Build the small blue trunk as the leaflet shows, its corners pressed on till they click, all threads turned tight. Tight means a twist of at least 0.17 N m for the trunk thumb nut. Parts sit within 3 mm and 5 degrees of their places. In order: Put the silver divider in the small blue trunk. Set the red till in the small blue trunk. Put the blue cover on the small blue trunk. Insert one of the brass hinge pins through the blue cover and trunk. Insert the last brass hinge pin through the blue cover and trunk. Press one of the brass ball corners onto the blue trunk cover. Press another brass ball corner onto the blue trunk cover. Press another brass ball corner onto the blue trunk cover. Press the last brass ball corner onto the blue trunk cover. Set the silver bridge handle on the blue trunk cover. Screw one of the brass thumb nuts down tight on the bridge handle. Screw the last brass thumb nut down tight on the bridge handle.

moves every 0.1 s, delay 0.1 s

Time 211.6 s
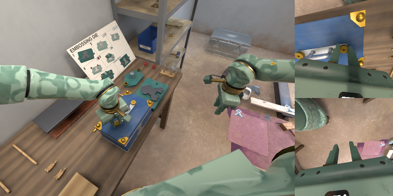C551 R573620337500600500521500598031e624537294 L466634330500600500415500448022e420537293

L499500500500559500500
L499500500500554500510
L499500500500534500509
L499499500500512500500
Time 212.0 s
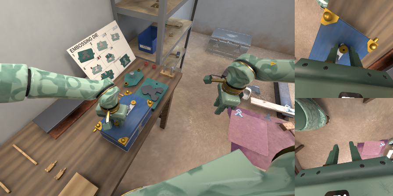C551 R573620337500600500521500598031e624537294 L466634330500600500403500525032e421536293

L500499500
L500500500500496500500
L500500500500477500500
L500499500500456500500
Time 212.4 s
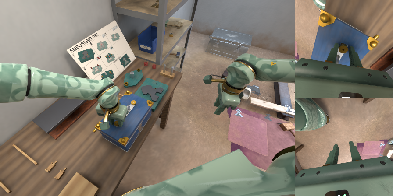C551 R573620337500600500521500598031e624537294 L466634330500600500403500523031e421536293

L500500499500447500500
L500500499500445500500
L500499499501445501500
L500499500501445501500
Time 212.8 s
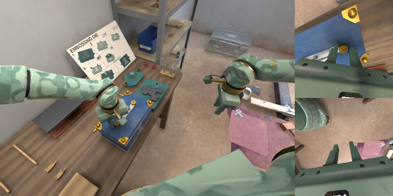C551 R573620337500600500521500598031e624537294 L466634330500600500415500448031e420537293

L501500500500446500500
L500500500500445500500
L500500499501445500500
L500500499501446500500
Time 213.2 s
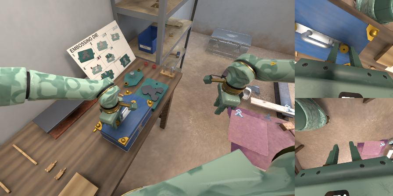C551 R573620337500600500521500598031e624537294 L466634330500600500480500402031e419538292

L500500500500445500500e500501500
L500499500500445500500
L500499500501445501500
L500500499501445501500
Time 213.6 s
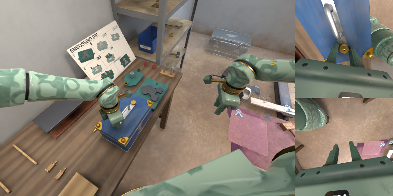C551 R573620337500600500521500598031e624537294 L466634330500600500558500419031e419539292

L500500499500445500500
L500500500500445500500
L500500500500446500500
L500499500501446500500
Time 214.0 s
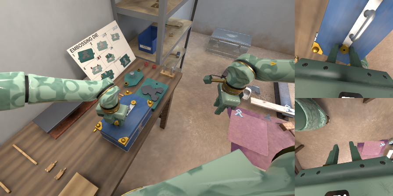C551 R573620337500600500521500598031e624537294 L466634330500600500599500488031e418541291

L500499499501445501500
L500500499500445501500
L500500499500445500500
L500500500500445500500
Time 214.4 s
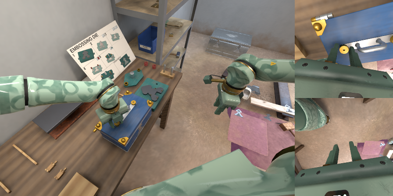C551 R573620337500600500521500598031e624537294 L466634330500600500576500564031e416544291

L500500499500445500500
L500499500501445501500
L500500499500445501500
L501500499500449500469
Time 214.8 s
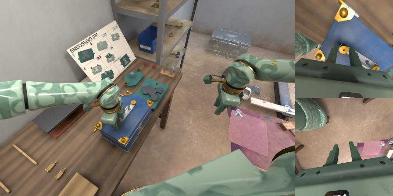C551 R573620337500600500521500598031e624537294 L466634330500600500505500600031e414547289

L501500500501468500500
L500500500500489500500
hold
hold
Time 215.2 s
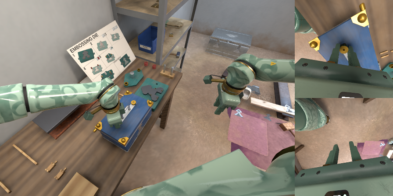C551 R573620337500600500521500598031e624537294 L466634330500600500466500594023e414550289

hold
L500500500500523500500
L500500500500546500500
L500500500500554500500
L500500500500555499500
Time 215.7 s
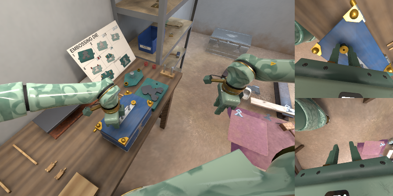C551 R573620337500600500521500598031e624537294 L466634330500600500499500600023e414549289

L500500500500555499500
L500500500500555500500
L499500500500555500500
L499500500500555500500
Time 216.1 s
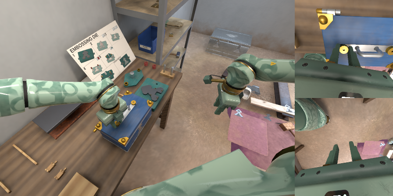C551 R573620337500600500521500598031e624537294 L466634330500600500573500568023e415545290

L499500500500555500500
L499500500500555500500
L499500500500555500500
L499500500500555500500
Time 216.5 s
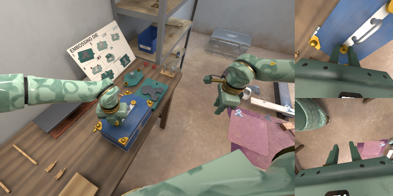C551 R573620337500600500521500598031e624537294 L466634330500600500600500492023e417542291

L499500500499555500500
L499500500499555500500
L499500500500555500500
L499500500500555500500
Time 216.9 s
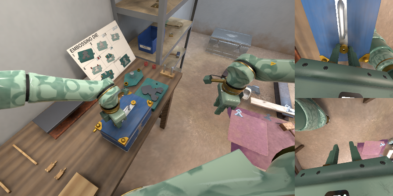C551 R573620337500600500521500598031e624537294 L466634330500600500561500421023e418540292

L499500500499554500500
L499500500499555500500
L499500500499555499500
L499500500499555499500
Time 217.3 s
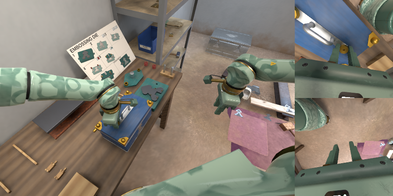C551 R573620337500600500521500598031e624537294 L466634330500600500484500401023e420538292

L499500500500555500500
L500500499500556500500
L500500499500495500500
hold
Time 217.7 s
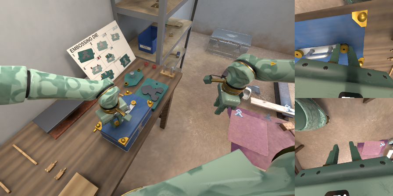C551 R573620337500600500521500598031e624537294 L466634330500600500417500445022e420537293

hold
hold
hold
L500500500500523500500
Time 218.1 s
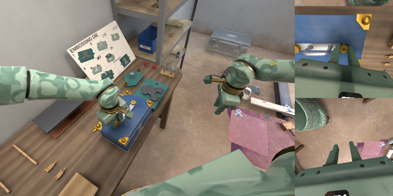C551 R573620337500600500521500598031e624537294 L466634330500600500433501426022e420538292

L500500500500542500500
L500500500500532500500
L500500500500514500500
hold
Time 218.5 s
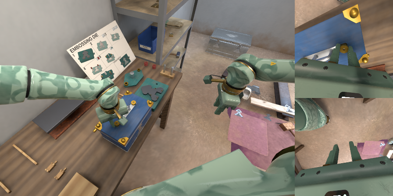C551 R573620337500600500521500598031e624537294 L466634330500600500410501457022e420537293

hold
L500500499500501500510
L500500499500501500509
hold
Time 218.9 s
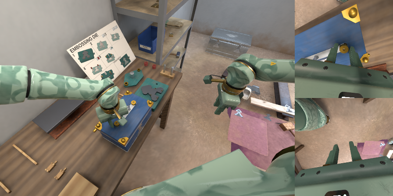C551 R573620337500600500521500598031e624537294 L466634330501600500409501458032e420537293

hold
L499498500
L500493500
L500487499500499500500
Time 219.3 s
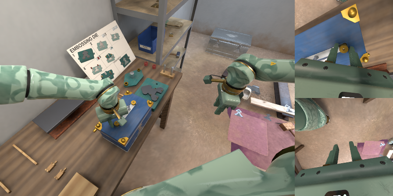C551 R573620337500600500521500598031e624537294 L466634330500600500409501459031e420537293

L501484498499494500500
L503484497498487499500
L504487496497478498500
L505490494497471498500
